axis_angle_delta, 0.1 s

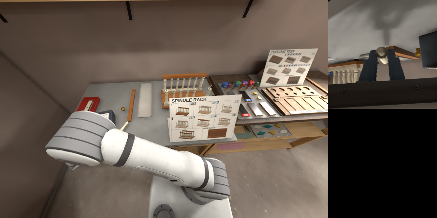R 260 487 54, 74 -29 -60, 37 93 0, 16. Base. Camera -2 156 706, 62 5 -79, 8 -100 0

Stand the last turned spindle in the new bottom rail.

position: 1.9 -2.2 4.3; rotation: -0.68 -0.51 -0.52 0.1; gripper: 0.0
base: 0.0 0.0 0.0
